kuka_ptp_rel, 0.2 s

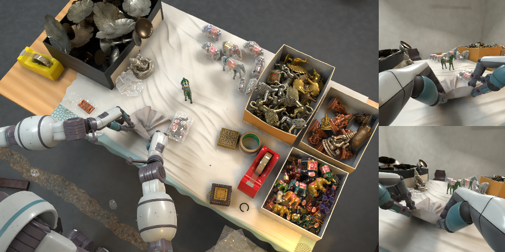R joints 25 54 -29 117 26 -31 59, 618 -207 45, 21 49 -84, 97 -2 24, 0, tips 21 48 155, 25 65 155, 9 56 79. L joints 42 27 -53 116 -2 -54 74, 618 -92 59, 22 -50 -83, -97 0 -26, 0, tips 21 -48 155, 25 -66 155, 9 -56 79. Torso joints 480. Camera 199 -725 1680, 31 23 -92, 52 -86 -4

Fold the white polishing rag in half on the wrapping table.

R: PTP_REL {A1 -4.06, A2 -0.12, A3 1.83, A4 1.34, A5 -3.07, A6 1.37, A7 1.10}
L: PTP_REL {A1 -2.35, A2 0.35, A3 -0.34, A4 1.32, A5 -2.84, A6 0.36, A7 0.78}
